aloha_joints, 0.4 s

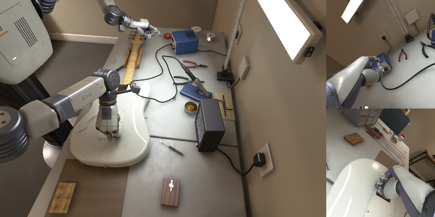R joints 85 20 -105 99 67 -107 155, 507 -115 82, 1 3 -100, 26 -96 -3, 0, tips 11 43 123, 23 46 124, 6 60 126, -10 43 56, -22 41 51. L joints 46 98 -78 135 4 -63 106, 429 464 138, 32 20 -93, -79 -48 -37, 0, tips 33 -78 94, 29 -110 121, 5 -40 64, -10 -37 59, -22 -37 54. Torso joints 642. Base. Camera 791 -405 716, -19 58 -79, 95 31 0
[0.801, 1.714, -1.354, 2.354, 0.074, -1.108, 1.844, 0.00, 0.033, -0.078, 0.094, 0.029, -0.110, 0.121, 0.005, -0.040, 0.064, -0.010, -0.037, 0.059, -0.022, -0.037, 0.054, 1.477, 0.352, -1.826, 1.727, 1.168, -1.861, 2.709, 0.00, 0.011, 0.043, 0.123, 0.023, 0.046, 0.124, 0.006, 0.060, 0.126, -0.010, 0.043, 0.056, -0.022, 0.041, 0.051, 0.642, 0.000, 0.000, 0.000]

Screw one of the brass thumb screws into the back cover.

[0.802, 1.711, -1.352, 2.356, 0.076, -1.113, 1.841, 0.00, 0.033, -0.078, 0.095, 0.029, -0.111, 0.121, 0.005, -0.040, 0.064, -0.010, -0.037, 0.059, -0.022, -0.037, 0.054, 1.486, 0.360, -1.845, 1.730, 1.147, -1.861, 2.670, 0.00, 0.012, 0.044, 0.122, 0.023, 0.048, 0.124, 0.005, 0.059, 0.125, -0.010, 0.042, 0.056, -0.021, 0.041, 0.051, 0.642, 0.000, 0.000, 0.000]
